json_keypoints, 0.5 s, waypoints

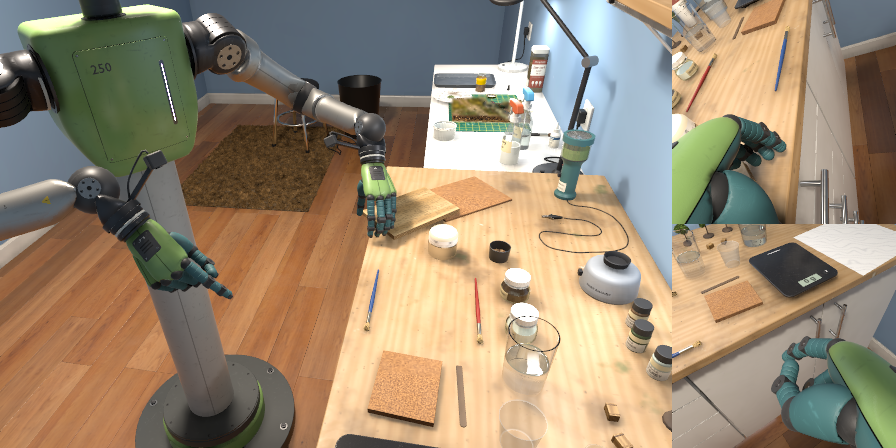R 460 -61 144, -1 60 -80, 97 -20 -16, 0, tips 33 78 94, 29 110 121, 5 41 64, -10 38 59, -22 37 54. L 385 367 25, -5 -16 -99, -91 42 -2, 87, tips 15 4 125, 21 -98 126, 4 -98 125, -12 -98 122, -28 -99 105. Camera 1093 -277 635, -66 52 -54, 64 77 -5
{"right": {"points": [460.7, -133.3, 239.4, 449.9, -59.0, 145.3, 469.3, -62.9, 142.1], "thumb": [33.0, 77.7, 94.1], "index": [28.5, 110.3, 120.9], "middle": [5.2, 40.5, 64.0], "ring": [-9.9, 37.9, 58.8], "little": [-22.2, 37.4, 54.2]}, "left": {"points": [391.1, 386.5, 143.0, 336.0, 389.9, 23.7, 433.1, 344.6, 25.7], "thumb": [15.4, 4.2, 124.6], "index": [20.8, -97.9, 125.6], "middle": [4.1, -98.0, 125.1], "ring": [-12.1, -98.4, 121.6], "little": [-27.8, -98.8, 105.2]}}

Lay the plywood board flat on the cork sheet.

{"right": {"thumb": [33.1, 77.6, 94.1], "middle": [5.2, 40.1, 64.7], "ring": [-9.9, 38.0, 58.8], "little": [-22.0, 37.5, 54.0]}, "left": {"points": [394.1, 400.5, 135.7, 339.3, 403.7, 16.3, 436.7, 359.2, 18.4], "thumb": [15.3, 4.2, 124.6], "index": [20.7, -97.6, 125.4], "middle": [3.3, -98.4, 125.1], "little": [-27.3, -99.2, 105.1]}}
